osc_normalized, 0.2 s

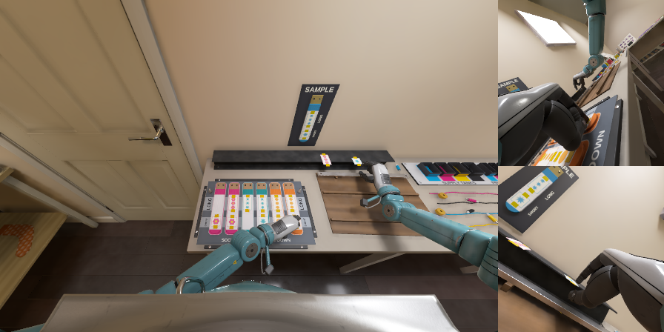R 566 -495 65, 77 0 -64, 64 -12 76, 9, tips 15 29 125, 15 64 126, 7 44 75. L 333 -169 18, 30 -51 -80, -40 70 -59, 0, tips 21 -44 80, 17 -49 125, 6 -43 75. Base. Head 0 50. Camera 111 0 628, 64 0 -77, 0 -100 0

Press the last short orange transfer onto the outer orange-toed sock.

[0.000, 0.000, 0.000, 0.000, 0.000, 0.000, 0.81, 0.000, 0.000, 0.000, 0.000, 0.000, 0.000, 0.000, 0.000, 0.000, 0.001, -0.005, 0.025, 0.000, 0.000, 0.000, 1.00, 0.000, 0.000, 0.000, 0.000, 0.000, 0.000, 0.000, 0.000, 0.000, 0.000, 0.000, 0.000, 0.000, 0.000]
